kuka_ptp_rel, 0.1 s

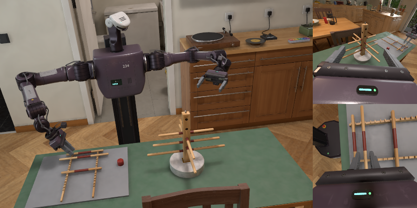R joints 103 83 -113 104 -65 27 -150, 424 -322 832, 5 52 -86, 100 -9 0, 26. L joints 109 120 -93 111 -41 49 -112, 429 427 1081, 70 -68 -23, -69 -72 0, 110. Torso joints 628. Base. Camera 1688 -64 1732, -87 14 -48, 20 98 -7

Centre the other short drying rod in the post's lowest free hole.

R: PTP_REL {A1 -1.73, A2 -0.54, A3 -0.65, A4 -0.33, A5 2.29, A6 -0.63, A7 -0.06}
